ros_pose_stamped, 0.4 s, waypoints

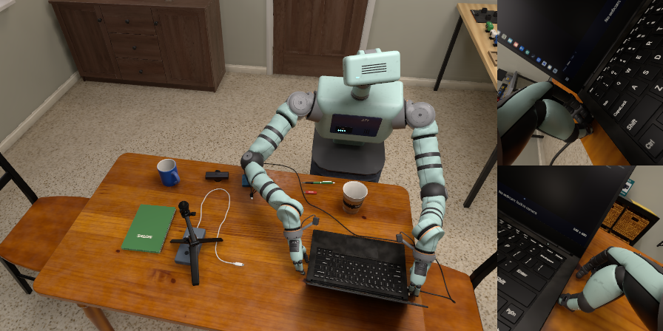R 694 -137 12, 2 34 -94, 100 -5 0, 21, tips 18 16 105, 13 63 105, 5 37 62. L 711 215 13, 1 9 -100, -99 14 1, 8, tips 11 -28 104, 17 -48 105, 4 -48 106. Base. Camera 1382 -144 1151, -70 -17 -69, -20 98 -4
right_pose: {position: {x: 0.6938, y: -0.1366, z: 0.0125}, orientation: {x: -0.712, y: -0.680, z: -0.126, w: 0.119}}
right_gripper: {position: 0.0215}
right_thumb: {thumb_x: 0.0177, thumb_y: 0.0156, thumb_z: 0.1051}
right_index: {index_x: 0.0130, index_y: 0.0628, index_z: 0.1053}
right_middle: {middle_x: 0.0053, middle_y: 0.0366, middle_z: 0.0622}
left_pose: {position: {x: 0.7105, y: 0.2147, z: 0.0128}, orientation: {x: -0.656, y: 0.754, z: 0.032, w: 0.032}}
left_gripper: {position: 0.0075}
left_thumb: {thumb_x: 0.0106, thumb_y: -0.0283, thumb_z: 0.1043}
left_index: {index_x: 0.0173, index_y: -0.0484, index_z: 0.1051}
left_middle: {middle_x: 0.0043, middle_y: -0.0484, middle_z: 0.1061}
base: {forward: 0.0000, left: 0.0000, turn_left: 0.000}

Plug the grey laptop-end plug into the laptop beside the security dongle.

right_pose: {position: {x: 0.6939, y: -0.1363, z: 0.0126}, orientation: {x: -0.713, y: -0.679, z: -0.126, w: 0.119}}
right_gripper: {position: 0.0224}
right_thumb: {thumb_x: 0.0150, thumb_y: 0.0153, thumb_z: 0.1039}
right_index: {index_x: 0.0129, index_y: 0.0630, index_z: 0.1053}
right_middle: {middle_x: 0.0052, middle_y: 0.0367, middle_z: 0.0620}
left_pose: {position: {x: 0.7104, y: 0.2151, z: 0.0122}, orientation: {x: -0.656, y: 0.754, z: 0.032, w: 0.032}}
left_gripper: {position: 0.0138}
left_thumb: {thumb_x: 0.0108, thumb_y: -0.0248, thumb_z: 0.1044}
left_index: {index_x: 0.0172, index_y: -0.0522, index_z: 0.1052}
left_middle: {middle_x: 0.0043, middle_y: -0.0524, middle_z: 0.1061}
base: {forward: 0.0000, left: 0.0001, turn_left: 0.000}
